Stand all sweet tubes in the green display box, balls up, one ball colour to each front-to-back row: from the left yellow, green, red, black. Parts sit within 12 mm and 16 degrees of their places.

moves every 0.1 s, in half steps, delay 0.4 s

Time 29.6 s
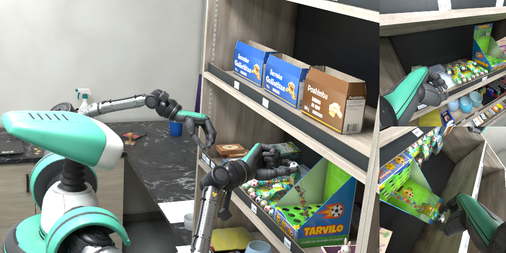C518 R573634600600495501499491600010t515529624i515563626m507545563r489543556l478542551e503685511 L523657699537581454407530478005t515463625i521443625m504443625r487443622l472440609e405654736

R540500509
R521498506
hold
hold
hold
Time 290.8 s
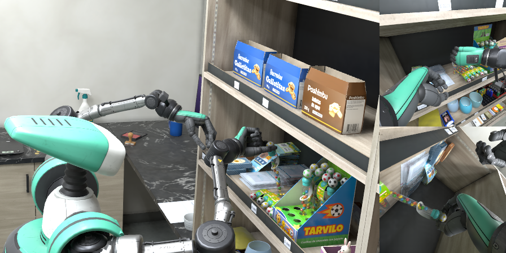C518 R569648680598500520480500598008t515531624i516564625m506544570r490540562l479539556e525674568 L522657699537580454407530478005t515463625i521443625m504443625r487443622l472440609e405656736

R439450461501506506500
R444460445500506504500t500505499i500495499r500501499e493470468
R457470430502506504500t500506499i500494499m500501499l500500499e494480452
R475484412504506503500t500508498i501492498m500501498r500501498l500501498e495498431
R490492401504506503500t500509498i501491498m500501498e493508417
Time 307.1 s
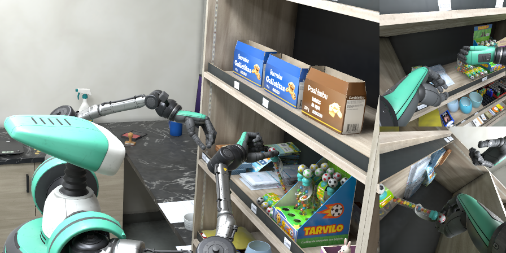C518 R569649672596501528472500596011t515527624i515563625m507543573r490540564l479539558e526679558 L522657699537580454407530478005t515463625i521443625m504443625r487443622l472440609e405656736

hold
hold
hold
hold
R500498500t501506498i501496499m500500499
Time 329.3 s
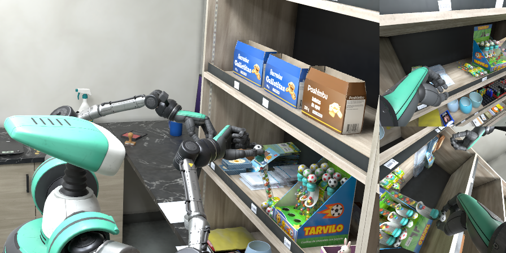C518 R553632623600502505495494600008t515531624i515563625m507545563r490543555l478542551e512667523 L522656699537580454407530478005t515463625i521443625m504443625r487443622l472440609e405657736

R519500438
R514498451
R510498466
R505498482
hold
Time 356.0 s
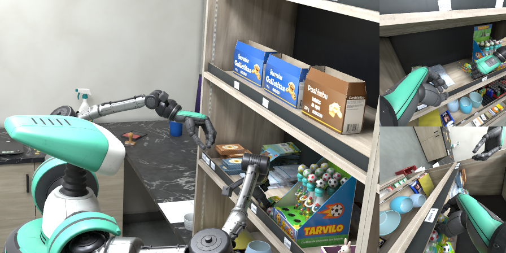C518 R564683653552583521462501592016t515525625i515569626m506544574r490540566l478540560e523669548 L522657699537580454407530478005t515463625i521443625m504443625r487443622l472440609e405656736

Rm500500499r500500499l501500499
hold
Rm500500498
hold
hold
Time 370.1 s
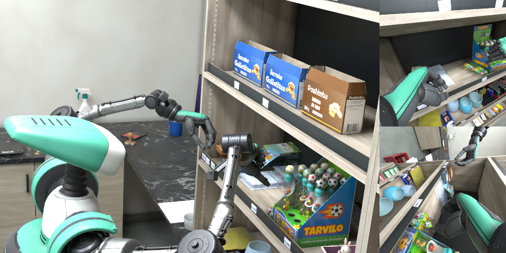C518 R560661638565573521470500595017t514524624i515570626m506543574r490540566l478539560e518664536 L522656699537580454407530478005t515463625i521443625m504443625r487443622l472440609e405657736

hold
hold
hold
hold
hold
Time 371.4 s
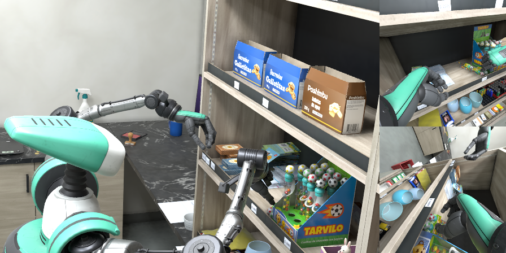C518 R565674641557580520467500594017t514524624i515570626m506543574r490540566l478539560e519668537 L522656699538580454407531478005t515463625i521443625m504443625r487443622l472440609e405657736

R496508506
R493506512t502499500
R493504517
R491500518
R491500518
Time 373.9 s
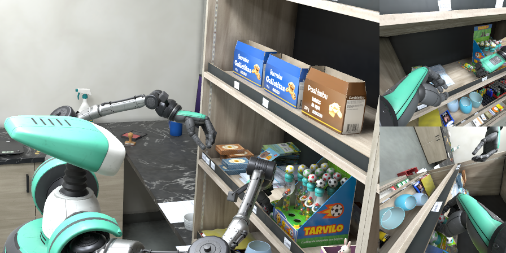C518 R566684647551583523458500591012t515526625i515563626m506543573r491540565l479539559e522671543 L522657699537580454407530478005t515463625i521443625m504443625r487443622l472440609e405657736

R495476498506500486500
R491460495511500477500
R489450496512500470500
R494446496515500466500
R497444499516500464500
R503444501517500463500
R508446503517500463500
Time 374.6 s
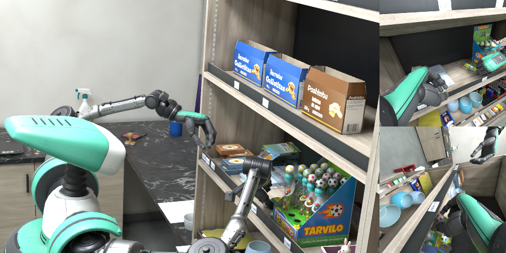C518 R565679647558577527458500591012t515526625i515563626m506543573r491540565l479539558e521671540 L523657699537580454407530478005t515463625i521443625m504443625r487443622l472440609e405657736

R513452505517498463500i500499500r499501499e492498484
R517454507516500464500
R522458509516500464500t500503500i500499500
R527464514517500461500i500498500
R531470514517500461500
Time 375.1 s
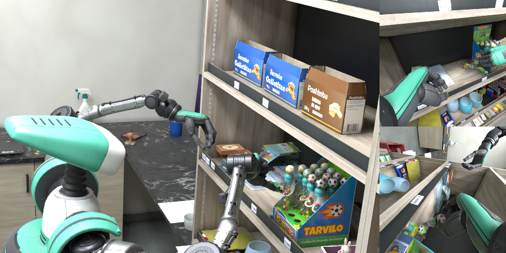C518 R566664647578551536459500591011t515527625i515562625m506543573r491540565l479539558e519671535 L522657699537580454407530478005t515463625i521443625m504443625r487443622l472440609e405657736

R532474516516500464500t500502499
R528480513514500469500
R522486509511500477500
hold
R505498502
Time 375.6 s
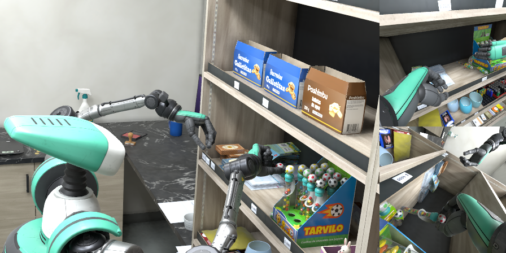C518 R572653650589518541458500591010t515528625i515562626m506543573r490541564l479539558e519672533 L522657699537580454407530478005t515463625i521443625m504443625r487443622l472440609e405656736

R500498500501500497500
hold
hold
hold
R500500500
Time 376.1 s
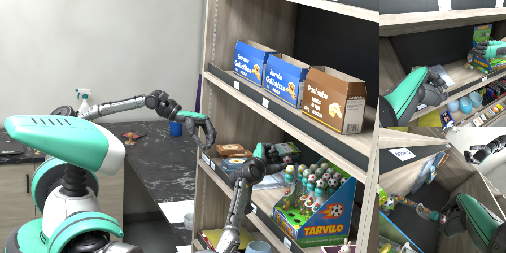C518 R577649652591500542458500591010t515528624i515562626m506543573r490541564l479539558e520675535 L522657699537580454407530478005t515463625i521443625m504443625r487443622l472440609e405656736

hold
hold
hold
hold
hold
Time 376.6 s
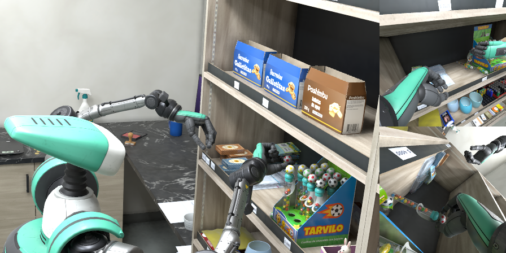C518 R577649652591499542458500591010t515528624i515562626m506543573r490541564l479539558e520675535 L522657699537580454407530478005t515463625i521443625m504443625r487443622l472440609e405656736

Rt501506499i501495498m500500499r500500499l500500499
R500496500t501507499i501494498m500500497r500500498l500501498
Rt501508499i501493498r500500497
R497492499m500500497l501501498
R495484498m500500497r500501497l501501498
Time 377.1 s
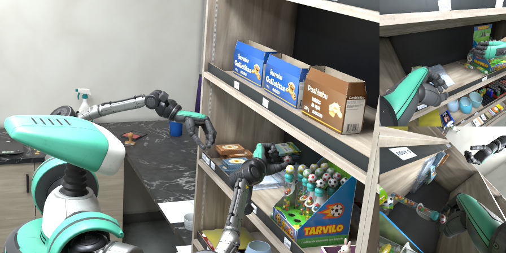C518 R577649652591499542458500591010t515528624i515562626m506543573r490541564l479539558e520675535 L522657699537580454407530478005t515463625i521443625m504443625r487443622l472440609e405656736

R488474497t500507498m500500497l500500498
R474460493499502503500
R455448486500504504500
R436442482498510505500m500501499r500501499l501500499
R423448479498514505500
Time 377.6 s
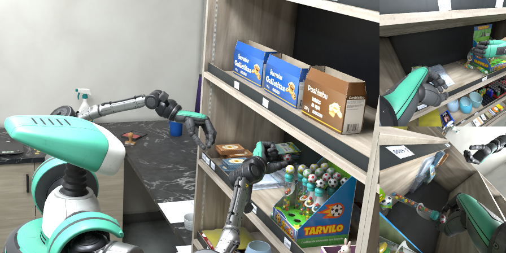C518 R577648652591499542458500591009t516529625i515562626m507544569r490541561l479541555e520675535 L522657699537580454407530478005t515463625i521443625m504443625r487443622l472440609e405656736

R420458481500520504500e491464500
R427472482504526505500m500500499
R436486482506532504500t501508498i501492498r500500499
R448492476507534501500t501509498i502491498m500500498l500501499
R470496452505526502500t501511498i502489497r500501498l500501498
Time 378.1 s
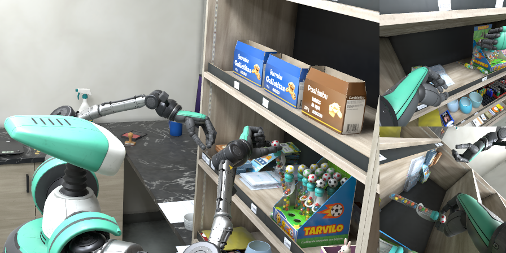C518 R565636649593503536464500593010t515529624i515562626m507544566r490542559l479540554e518669534 L522657699537580454407530478005t515463625i521443625m504443625r487443622l472440609e405656736

R493498430504518500500t501512497i502488496m500501498
R511500408503512501500t501513497i501487496r500501498
R519500402503508501500t501514496i501486495
R521500401501508502500t501512496i501488496m500500499e451520422
R521500405500508500500t501514496i502487496
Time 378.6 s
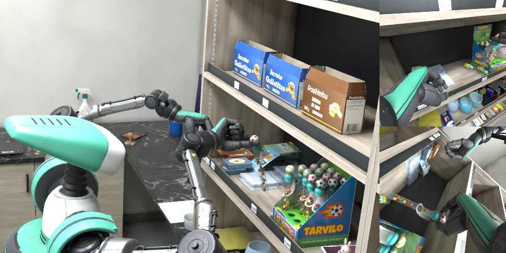C518 R551632641599504513487495599009t515529624i516562626m507544565r490542558l478541553e517663534 L522657700537580454407530478005t515463625i521443625m504443625r487443622l472440609e405656736

R520500413t501512497i502488497l500500499
R519500424500502500500t501508498i501492498
R515500444t501506498i501494498m500500501l500500501
R510500462t501506499m500499502r500499501
R506500481r500499502
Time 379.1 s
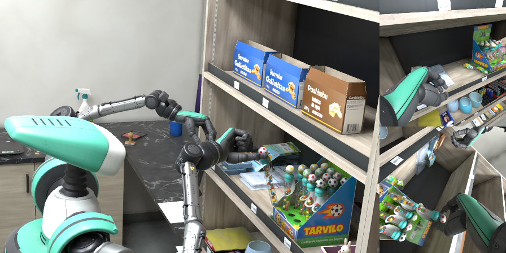C518 R555632617600504504496493600009t515529624i515561626m507545563r490543556l478541551e507668516 L522657699537580454407530478005t515463625i521443625m504443625r487443622l472440609e405657736

Rm500499502l501499501
hold
hold
hold
hold
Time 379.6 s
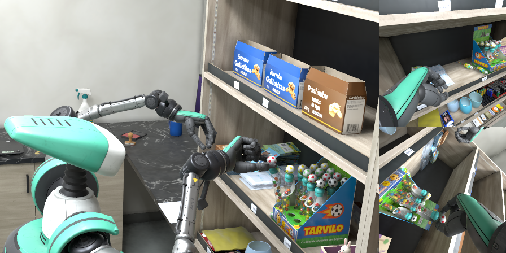C518 R558632604600504504497493600010t515528624i515562625m507544564r490542557l478541552e498673507 L522656699537580454407530478005t515463625i521443625m504443625r487443622l472440609e405657736

hold
hold
hold
hold
R499502503502502495500
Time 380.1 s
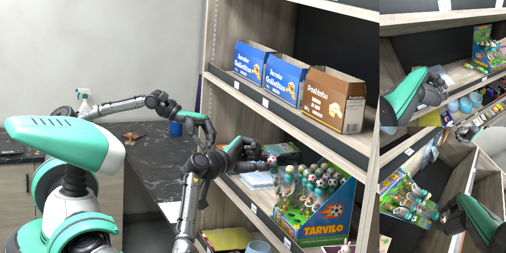C518 R558632604600504504497493600009t516529625i515562625m507544565r490542558l479540553e498673507 L522657699537580454407530478005t515463625i521443625m504443625r487443622l472440609e405657736

R501508506502502490500t500506499i501495499m500500501r500500501l500500501
R508512512503500488500t500505499
R516514515503500488500m499500502r500499502l500500502
R520510515
R520506510
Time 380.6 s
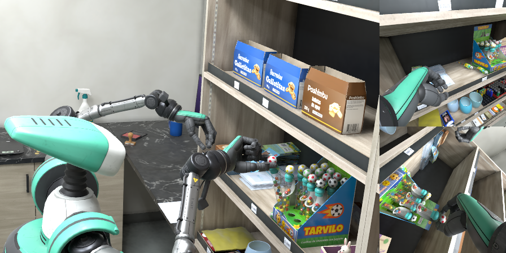C518 R558632604600502503497493600009t516529625i515562625m507544565r490542558l479540553e498673507 L522657699537580454407530478005t515463625i521443625m504443625r487443622l472440609e405657736

hold
R504500500
hold
hold
hold
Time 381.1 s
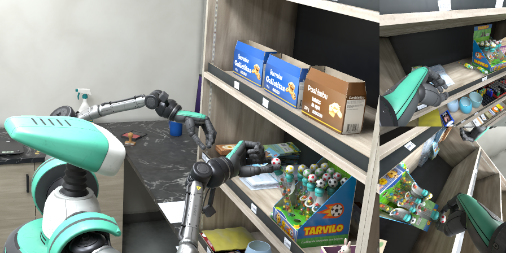C518 R562635607600495503497491600010t515529625i516563626m506544567r490541560l478540555e499675508 L522657699537580454407530478005t515463625i521443625m504443625r487443622l472440609e405657736

hold
hold
hold
hold
hold
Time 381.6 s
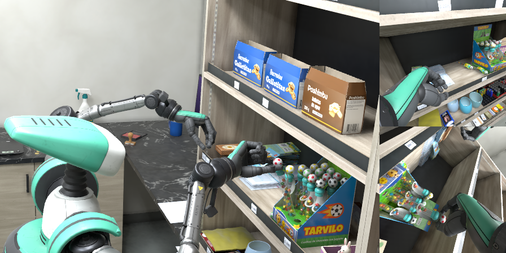C518 R563635607600495503497491600010t515529625i516563626m506544567r490541560l478540555e499675508 L522657699537580454407530478005t515463625i521443625m504443625r487443622l472440609e405657736

R502502504
R505504506
R507508505
R504508503
R500510500
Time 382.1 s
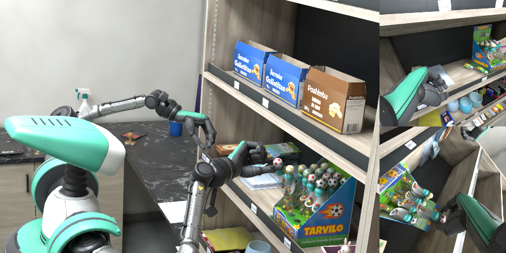C518 R563635607600495503497491600010t515529625i516563626m506544567r490541560l478540555e499675508 L522657699537580454407530478005t515463625i521443625m504443625r487443622l472440609e405657736

R499512498
R499514498
R500514500
R500514500
R500514500
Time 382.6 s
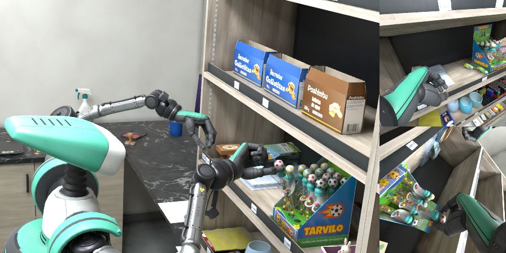C518 R564637608600495503497491600010t515529625i516563626m506544567r490541560l478540555e500675508 L522657699537580454407530478005t515463625i521443625m504443625r487443622l472440609e405657736

hold
hold
hold
hold
hold
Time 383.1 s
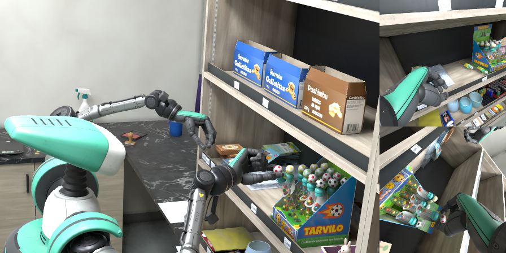C518 R564640608600495503497491600009t515529625i516563626m506544567r490541560l478540555e499677507 L522657699537580454407530478005t515463625i521443625m504443625r487443622l472440609e405657736

hold
hold
Rt502505499i500495499
hold
R504498500499500503500
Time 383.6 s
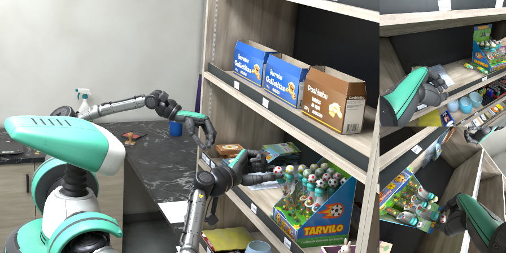C518 R564641608600495503497491600009t515529625i516563626m506544567r490541560l478540555e499677507 L522657699537580454407530478005t515463625i521443625m504443625r487443622l472440609e405657736

R516494501497496512500
R530490503495494522500
R540486505492492530500
R543492506492490533500e525474528
R541502507492490533500
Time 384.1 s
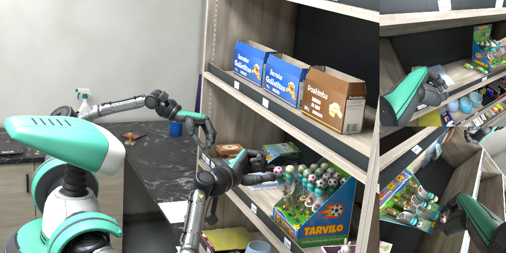C518 R564641608600496503497491600010t516529625i515563626m506544567r490541560l478540555e499676507 L522657699537580454407530478005t515463625i521443625m504443625r487443622l472440609e405657736

R537514507493492528500
R530526508493494523500
R521526506494496516500t501506498i501494498
R513522505496498511500
R505512502t500503499i500497499
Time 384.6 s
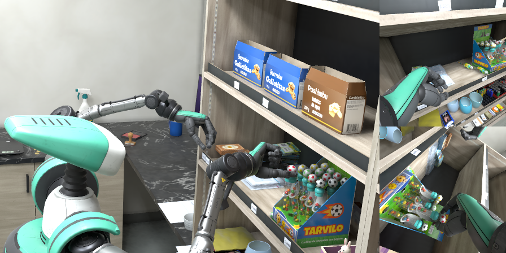C518 R573640609598520509492496600010t516529625i515563626m506544567r490541560l478540555e504672513 L523656699538580454407531478005t515463625i521443625m504443625r487443622l472440609e405656736

R503504501t500500501i500500501
R500498500501500502500t500499500i500501500
R500498500t500498500i500502500
Rt500498500i499502500
Rt500497500i499503500
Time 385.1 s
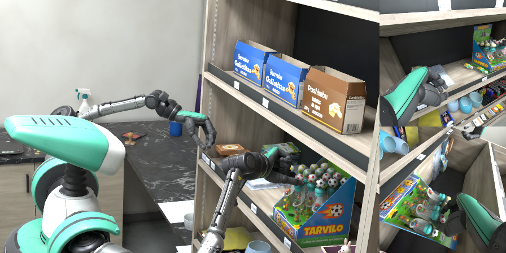C518 R578646611594534511489499599009t516529624i516562626m506544567r490541560l478540555e507671516 L523657699537580454407530478005t515463625i521443625m504443625r487443622l472440609e405656736

Rt500497500i499504500
Rt500499500m500500502r500500502l500500502
Rt500501500m500500505r500499504
Ri500500499m500500505r500499505
R500498500m500499504r500499503l500500502
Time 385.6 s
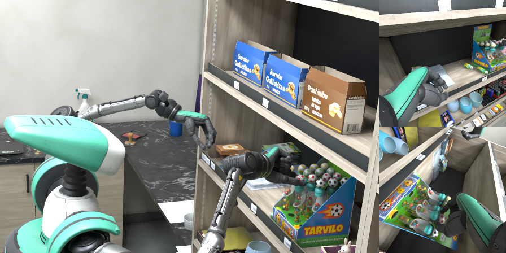C518 R578646611593534511489499599014t515526625i515565626m506544568r490541560l478540555e508671517 L522657699537580454407530478005t515463625i521443625m504443625r487443622l472440609e405656736

R500496500m500500502r500500502
R500494500m500500502
Rl501499502
hold
hold
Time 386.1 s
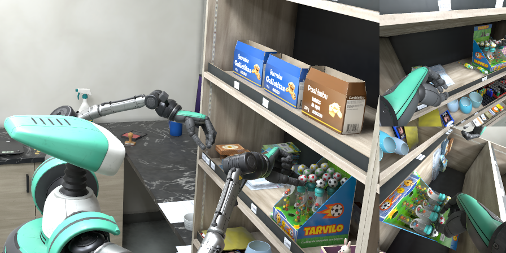C518 R578646611593534511489499599015t516526625i515568625m506543572r490540565l478540557e508671517 L522657699537580454407530478005t515463625i521443625m504443625r487443622l472440609e405656736

R490496498
R480490496
R465484497
R456478501499496498500t499498500i500502500
R446470517498490496500
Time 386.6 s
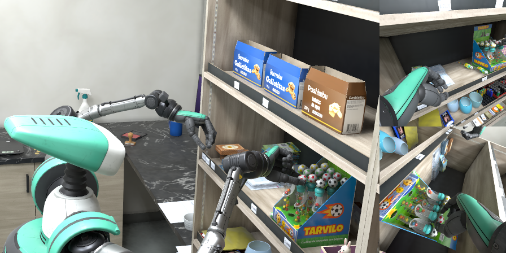C518 R578645611593534511489499599015t516526625i515568625m506543574r490540566l479539559e508671517 L522657699537580454407530478005t515463625i521443625m504443625r487443622l472440609e405656736

R441468535499484498500
R441480562498484505500t500499500e516472528
R447496583495486513500
R451508597495488518500
R460518597496490520500
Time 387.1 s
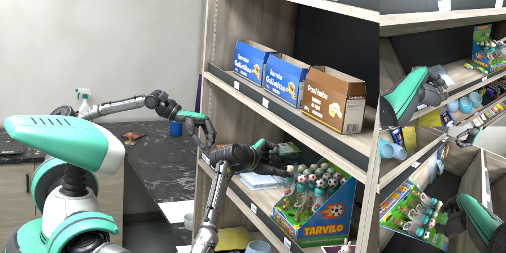C518 R568640612593533515484500599017t515524625i515570625m506543574r490540566l479539560e506670516 L522656699537580454407530478005t515463625i521443625m504443625r487443622l472440609e405656736

R491532582496500520500
R525546566496508520500
R558560547498516519500
R578568538498522519500e520504546
R586572531498524519500e519504549
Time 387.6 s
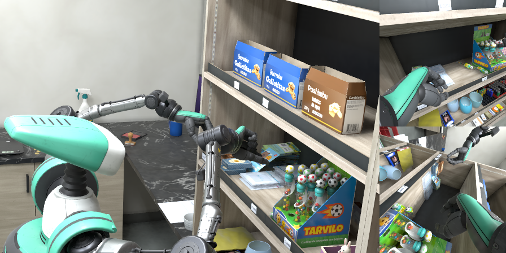C518 R555641634586545523474500597018t515524625i515570625m506543574r490540566l479539560e513663528 L522657699537580454407530478005t515463625i521443625m504443625r487443622l472440609e405656736

R584570531497522517500e518510547
R572568525499518512500e517518540
R559566516499512507500e513522527
R541552507e508520512
R525536501500502500500
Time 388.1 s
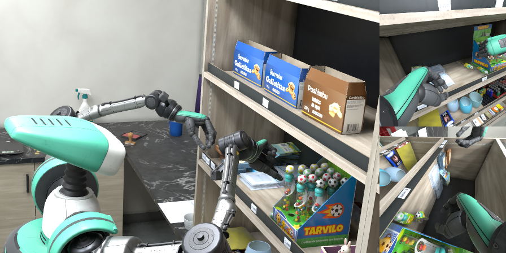C518 R572658645580560508490500600018t515524625i515570625m506543574r490540566l479539560e520662542 L523657699537580454407530478005t515463625i521443625m504443625r487443622l472440609e405657736

R510516497
hold
R499500498
hold
R500500500
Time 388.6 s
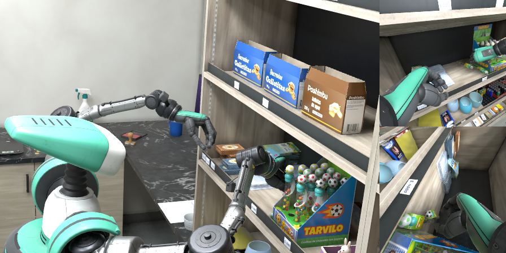C518 R583672648577564502497500600018t515524625i515570625m506543574r490540566l479539560e523667548 L523657699537580454407530478005t515463625i521443625m504443625r487443622l472440609e405657736

hold
R501500502
R508512507500502500500
R516524515501504497500
R520532519500506496500
R519532517500504496500
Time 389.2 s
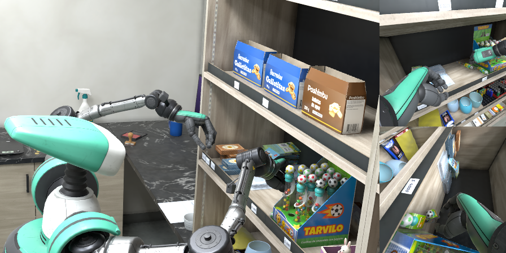C518 R583672648577564502497500600018t515524625i515570625m506543574r490540566l479539560e523667548 L522657699537580454407530478005t515463625i521443625m504443625r487443622l472440609e405657736

R514528511501502497500
R506522504
R498510505500492500500
R494504510499486498500
R491502513500482500500
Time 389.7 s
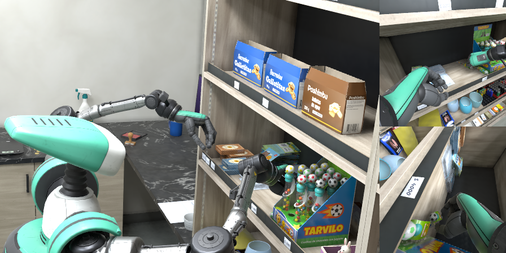C518 R587679651578562499501500600018t515524625i515570625m506543574r490540566l479539560e524669551 L522657699537580454407530478005t515463625i521443625m504443625r487443622l472440609e405657736

R492502515500480500500
R494500514500480500500t502501500
R493500512500480500500t503501500
R495502504t501500500
R502508495
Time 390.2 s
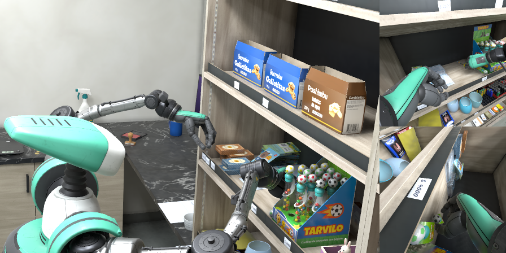C518 R586681654578562507491500600019t513523625i515570625m506543574r490540566l479539560e524671551 L522656699537580454407530478005t515463625i521443625m504443625r487443622l472440609e405657736

R505510493t499500500
R504512494e498500492
R503508496
hold
R500502500
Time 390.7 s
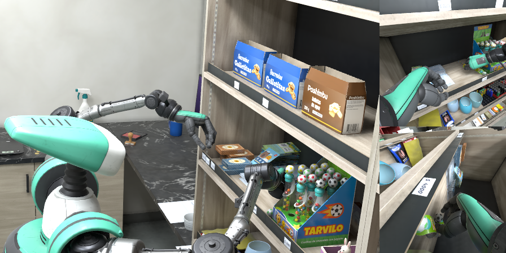C518 R585682655577562515481500598018t516524625i515570625m506543574r490540566l479539560e524673550 L522657699537580454407530478005t515463625i521443625m504443625r487443622l472440609e405657736

Rt500503500i500498500
Rt500506500i500496500
Ri500496500
Rt500505500i500496500
Rt500505500i500496500
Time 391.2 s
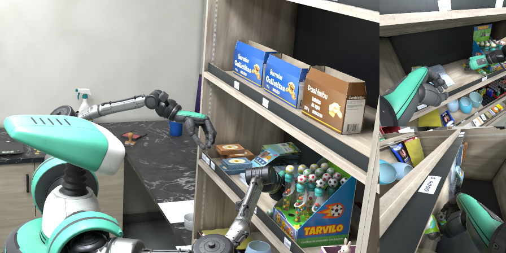C518 R586683655577562515481500598018t515524625i515570625m506543574r490540566l479539560e524673549 L522657699537580454407530478005t515463625i521443625m504443625r487443622l472440609e405656736

Ri500496500
Rt500501499i500499499
Ri500499499m500500499r500500499l500500499
hold
Rm500500498
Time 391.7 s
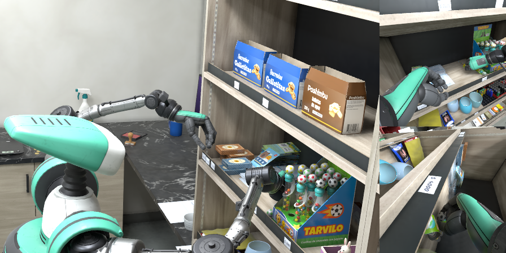C518 R586683655577562515481500598009t515531625i515566626m506543574r490540566l479539560e524673549 L522657699537580454407530478005t515463625i521443625m504443625r487443622l472440609e405656736

hold
hold
hold
R496490500503498496500
R490478498503500492500
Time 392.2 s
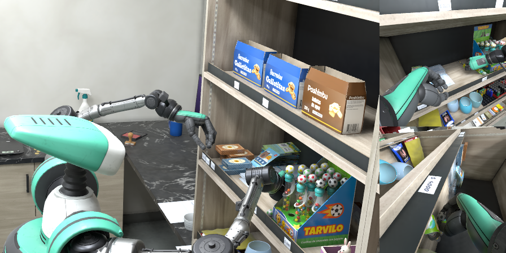C518 R586683655577562515481500598009t515530624i515565625m506544573r490540565l479539559e524673549 L522657699537580454407530478005t515463625i521443625m504443625r487443622l472440609e405656736

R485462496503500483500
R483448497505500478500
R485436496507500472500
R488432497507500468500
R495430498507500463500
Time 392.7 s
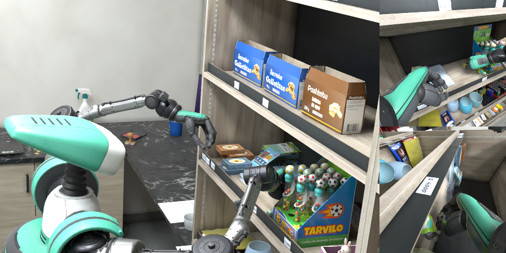C518 R585680655579559516481500598009t515530624i515565625m506543572r490540565l479539559e524673549 L523657699537580454407530478005t515463625i521443625m504443625r487443622l472440609e405656736

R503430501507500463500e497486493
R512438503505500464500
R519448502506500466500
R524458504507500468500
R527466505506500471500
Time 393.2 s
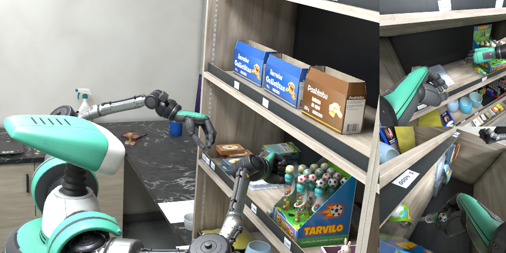C518 R583663654592534519480500598009t515530624i515565625m506543572r490540565l479539559e523671545 L522657699537580454407530478005t515463625i521443625m504443625r487443622l472440609e405656736

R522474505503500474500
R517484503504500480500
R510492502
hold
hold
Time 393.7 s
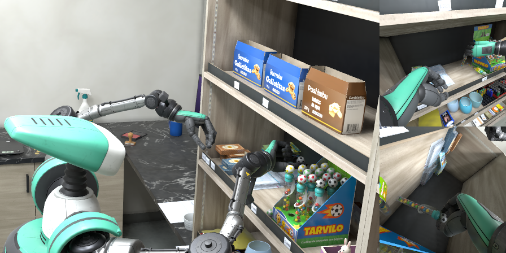C518 R588651656598507520480500598009t515530624i515565625m506543572r490540565l479539559e523670545 L522657699537580454407530478005t515463625i521443625m504443625r487443622l472440609e405656736

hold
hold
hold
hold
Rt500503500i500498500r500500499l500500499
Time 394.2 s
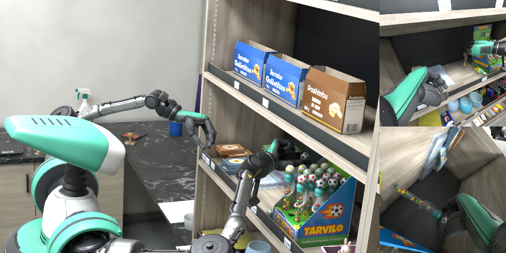C518 R590649656598500520480500598009t515530624i515565625m506543572r490540565l479539559e523672546 L522657699537580454407530478005t515463625i521443625m504443625r487443622l472440609e405656736

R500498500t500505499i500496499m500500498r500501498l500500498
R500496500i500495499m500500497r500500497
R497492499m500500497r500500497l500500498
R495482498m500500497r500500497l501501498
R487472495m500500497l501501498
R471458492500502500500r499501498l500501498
